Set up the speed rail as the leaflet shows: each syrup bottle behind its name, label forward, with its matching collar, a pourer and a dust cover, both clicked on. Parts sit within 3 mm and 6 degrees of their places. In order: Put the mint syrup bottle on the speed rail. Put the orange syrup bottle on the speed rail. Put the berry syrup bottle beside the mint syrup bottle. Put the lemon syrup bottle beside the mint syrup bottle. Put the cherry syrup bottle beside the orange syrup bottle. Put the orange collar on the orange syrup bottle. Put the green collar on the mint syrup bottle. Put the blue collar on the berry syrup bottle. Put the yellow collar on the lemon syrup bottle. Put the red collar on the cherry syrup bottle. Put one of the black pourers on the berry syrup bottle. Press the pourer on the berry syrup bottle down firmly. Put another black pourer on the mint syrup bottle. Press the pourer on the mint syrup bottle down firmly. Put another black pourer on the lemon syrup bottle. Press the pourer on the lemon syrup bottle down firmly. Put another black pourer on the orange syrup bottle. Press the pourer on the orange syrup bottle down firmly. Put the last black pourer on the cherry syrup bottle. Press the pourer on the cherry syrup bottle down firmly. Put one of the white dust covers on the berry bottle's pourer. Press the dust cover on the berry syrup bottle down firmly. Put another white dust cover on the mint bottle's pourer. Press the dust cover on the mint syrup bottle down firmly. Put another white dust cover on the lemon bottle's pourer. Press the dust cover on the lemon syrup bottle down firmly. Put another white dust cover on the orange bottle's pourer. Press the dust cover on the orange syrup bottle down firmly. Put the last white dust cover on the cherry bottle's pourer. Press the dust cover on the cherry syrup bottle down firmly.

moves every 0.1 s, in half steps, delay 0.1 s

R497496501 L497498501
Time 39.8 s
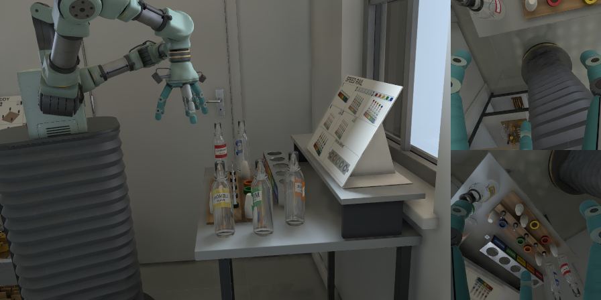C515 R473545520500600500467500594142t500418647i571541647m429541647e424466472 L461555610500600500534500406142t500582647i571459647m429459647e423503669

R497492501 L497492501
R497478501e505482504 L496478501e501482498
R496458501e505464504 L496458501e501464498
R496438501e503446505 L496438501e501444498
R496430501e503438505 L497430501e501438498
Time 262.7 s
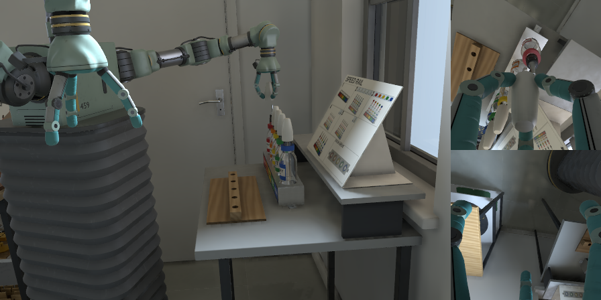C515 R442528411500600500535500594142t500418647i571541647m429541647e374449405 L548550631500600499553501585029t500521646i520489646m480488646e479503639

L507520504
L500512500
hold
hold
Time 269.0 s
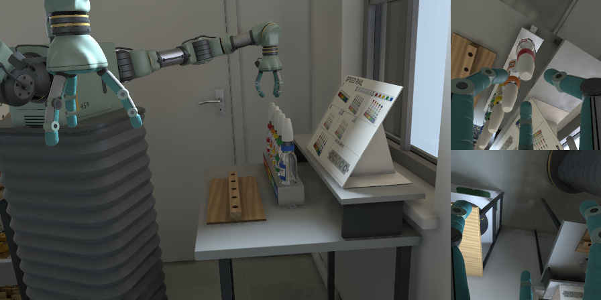C515 R442528411500600500535500594142t500418647i571541647m429541647e374449405 L548544631500600500553500585054t500535646i530482646m470483646e478500639

L372472500
L350504501
L346518500
L357520499
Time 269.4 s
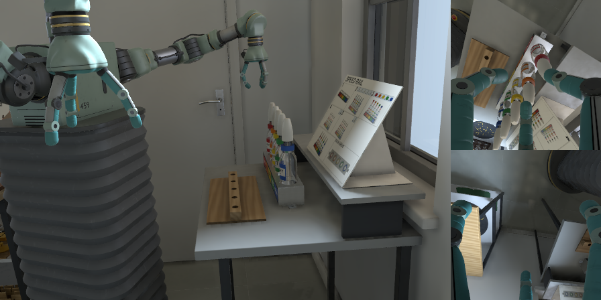C515 R442528411500600500535500594142t500418647i571541647m429541647e374449405 L530539632501600500553500585054t500535646i530482646m470483646e463503652

L375520496
L402516497
L427512497
L454506498
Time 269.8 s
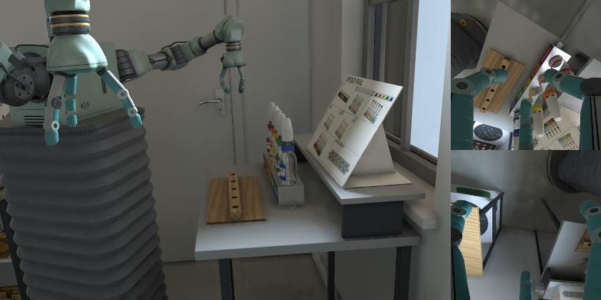C515 R442528411500600500535500594142t500418647i571541647m429541647e374449405 L511542631501600500553500585054t500535646i530482646m470483646e450508659

hold
hold
hold
hold
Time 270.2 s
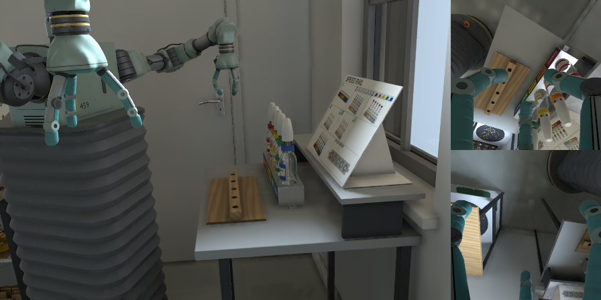C515 R442528411500600500535500594142t500418647i571541647m429541647e374449405 L507543631500600500553500585054t500535646i530482646m470483646e448509660

L511496493
L528496484
L554498471
L579500459
L602502447
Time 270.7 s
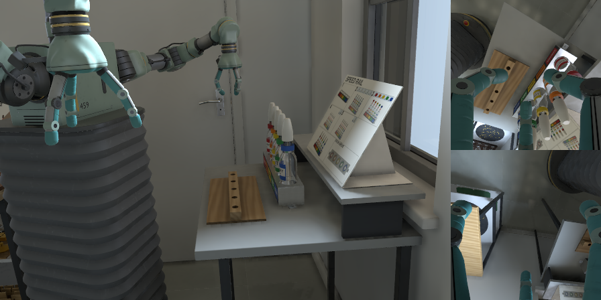C515 R442528411500600500535500594142t500418647i571541647m429541647e374449405 L512543629500600500553500585054t500535646i530482646m470483646e454507657

L620502437e609468433
L628502433e615468420
L631502430e614470409
L625512434e607482405
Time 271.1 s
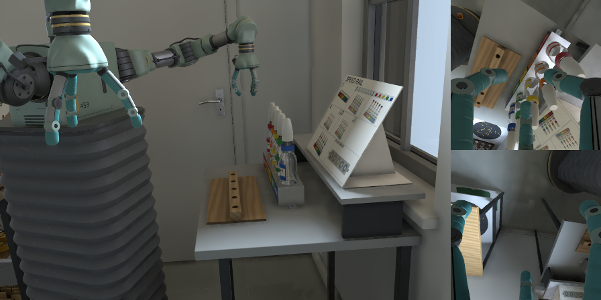C515 R442528411500600500535500594142t500418647i571541647m429541647e374449405 L531544620499600500553501585054t500535646i530482646m470483646e471502646

L613526439e597494406
L582550456e568512430
L549572472
L520586490
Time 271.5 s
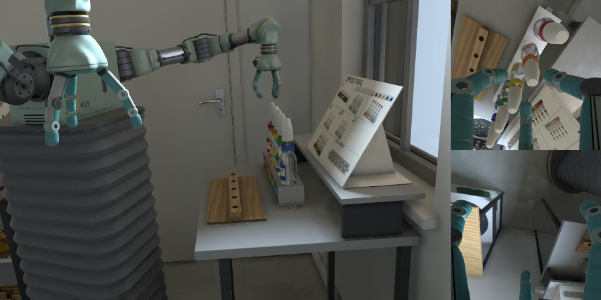C515 R442528411500600500535500594142t500418647i571541647m429541647e374449405 L548549611499600500553501585054t500535646i530482646m470483646e483502634

L505592497
L498592499
L498592499
L496586499
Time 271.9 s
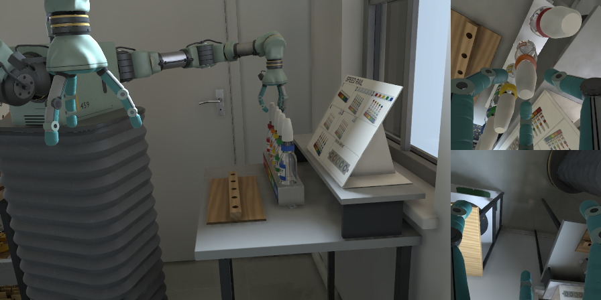C515 R442528411500600500535500594142t500418647i571541647m429541647e374449405 L550564610500600500553500585054t500535646i530482646m470483646e484509634

L498578499
L496566499
L496552501
L496532501
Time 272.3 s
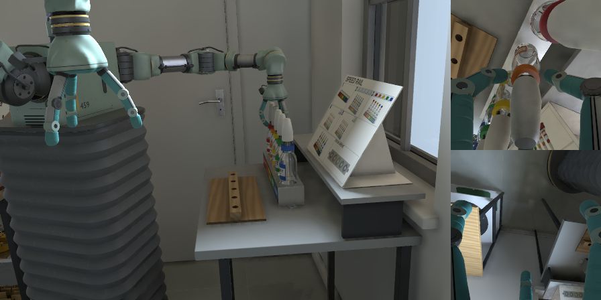C515 R442528411500600500535500594142t500418647i571541647m429541647e374449405 L550576610500600500553500585054t500535646i530482646m470483646e483515634

hold
hold
L498498499t500497500i497502500m503501500
Lt500496500i496502500
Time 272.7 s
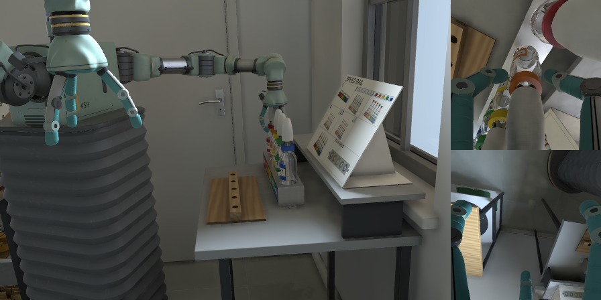C515 R442528411500600500535500594142t500418647i571541647m429541647e374449405 L550580610500600500553500585054t500535646i530482646m470483646e483516634

Lt500496500i496502500m503502500
Lt500496500i496502500m503502500
Lt500496500i496502500
Lt500496500i496503500m503502500
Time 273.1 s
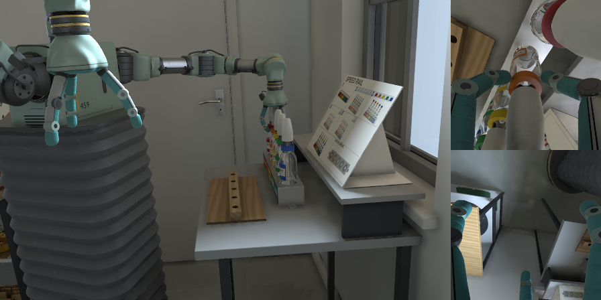C515 R442528411500600500535500594142t500418647i571541647m429541647e374449405 L550580610500600500553500585044t500530646i525485646m474485646e483516634

Lt500496500i496503500m503502500
Lt500499500i501500500m499499500
Lt500498499i496502498m503502499
Lt500497498i494503497m505503498
Lt500496499m506503499
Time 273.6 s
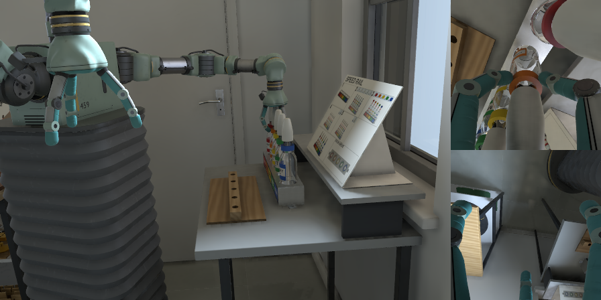C515 R442528411500600500535500594142t500418647i571541647m429541647e374449405 L550580610500600500553500585040t500527646i524486646m474485646e483516634

hold
Li495503499
hold
hold
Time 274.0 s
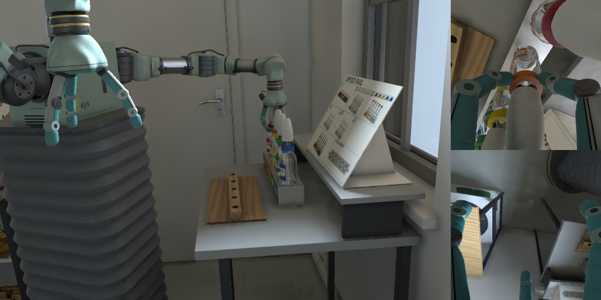C515 R442528411500600500535500594142t500418647i571541647m429541647e374449405 L550580610500600500553500585039t500527646i523487646m475486646e483516634

hold
L496498501
hold
Lt500497499i496502499m504502499
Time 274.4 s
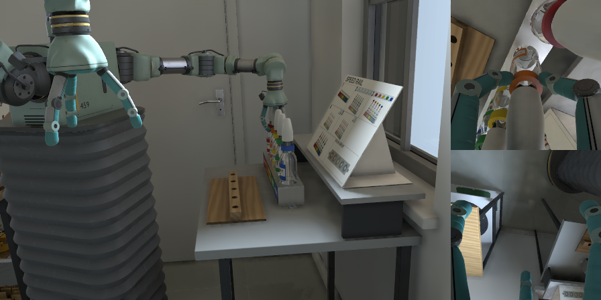C515 R442528411500600500535500594142t500418647i571541647m429541647e374449405 L550580610500600500553500585039t500527646i523487646m475486646e483516634

Lt500499500i499501500m501501500
Lt500501500i501500500m499500500
Lt500502500i502499500m498499500
Lt500503500i503498500m497498500
Lt500504500i504498500m496498500
Lt500506500i505497500m497498500
hold
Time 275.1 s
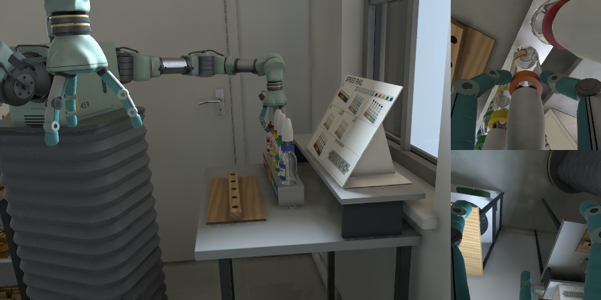C515 R442528411500600500535500594142t500418647i571541647m429541647e374449405 L550580610500600500553500585048t500531647i527484647m471484647e483516634

hold
hold
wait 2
L497482501
L497466501
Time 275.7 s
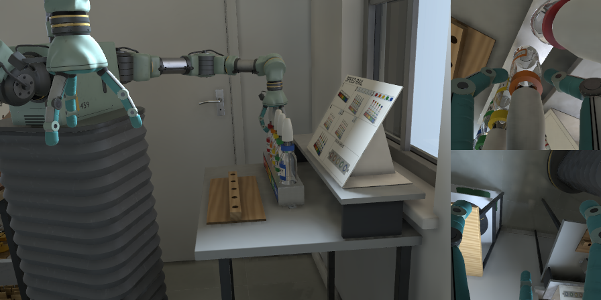C515 R442528411500600500535500594142t500418647i571541647m429541647e374449405 L550580610500600500553500585053t500535647i530483647m470483647e483515634

L497440501
L496418499
L496400499
L496388499
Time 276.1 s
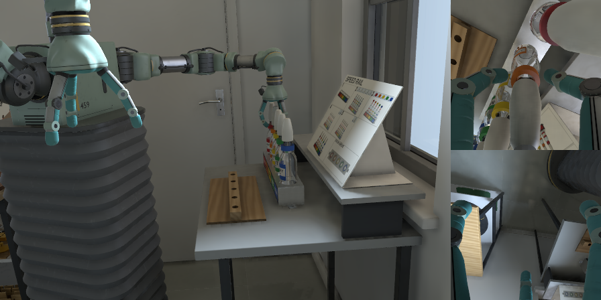C515 R442528411500600500535500594142t500418647i571541647m429541647e374449405 L550571610500600500553500585053t500535647i530483647m470483647e483511635

L496382499
L496378499
L494378500
L485380499
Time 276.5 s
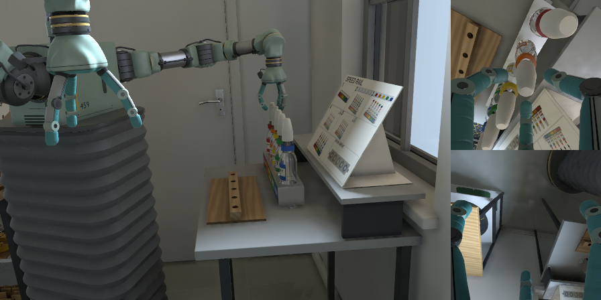C515 R442528411500600500535500594142t500418647i571541647m429541647e374449405 L550553610500600500553500585053t500535647i530483647m470483647e483503634

L452400499
L414426499
L378462500
L358490501
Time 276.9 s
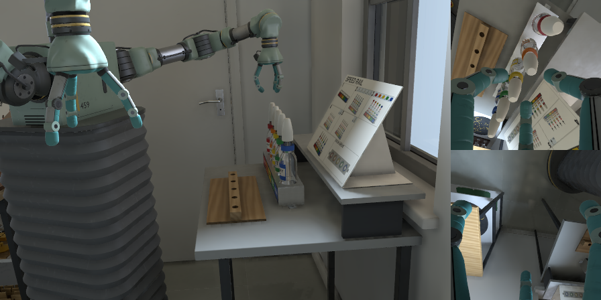C515 R442528411500600500535500594142t500418647i571541647m429541647e374449405 L542538610500600500553500585053t500535647i530483647m470483647e478498639

L348508502
L344516501
L344518499
L349518498
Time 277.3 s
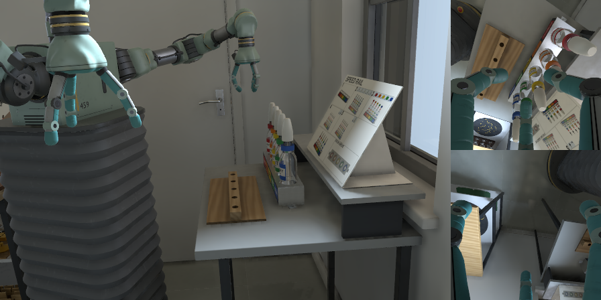C515 R442528411500600500535500594142t500418647i571541647m429541647e374449405 L520539610501600500553500585053t500535647i530483647m470483647e464503652

L363516499
L380514500
L405510500
L429508499
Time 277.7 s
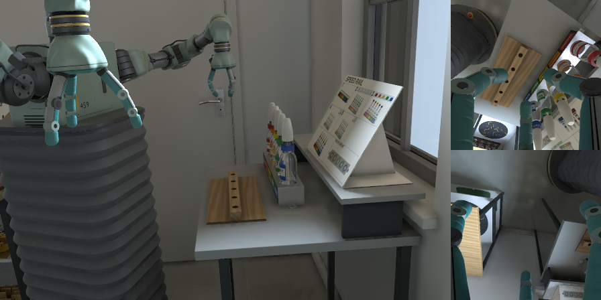C515 R442528411500600500535500594142t500418647i571541647m429541647e374449405 L499542610501600500553500585053t500535647i530483647m470483647e451507658

L456504498
hold
hold
hold
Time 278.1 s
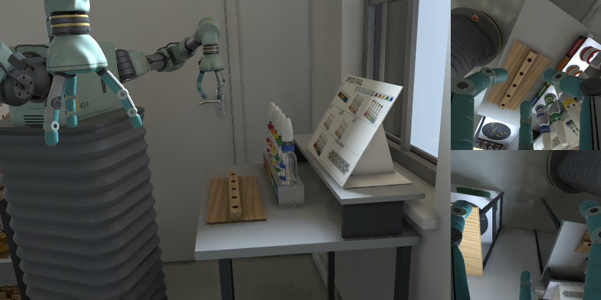C515 R442528411500600500535500594142t500418647i571541647m429541647e374449405 L492543610500600500553500585053t500535647i530483647m470483647e448508660

hold
hold
hold
hold
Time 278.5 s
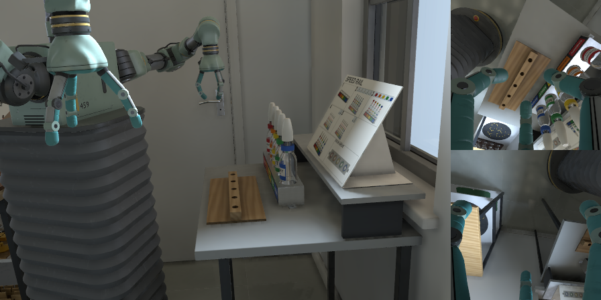C515 R442528411500600500535500594142t500418647i571541647m429541647e374449405 L492543610500600500553500585053t500535647i530483647m470483647e448508660

hold
hold
hold
hold
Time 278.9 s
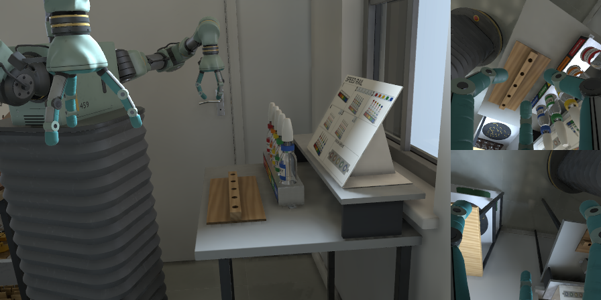C515 R442528411500600500535500594142t500418647i571541647m429541647e374449405 L492543610500600500553500585053t500535647i530483647m470483647e448508660

done
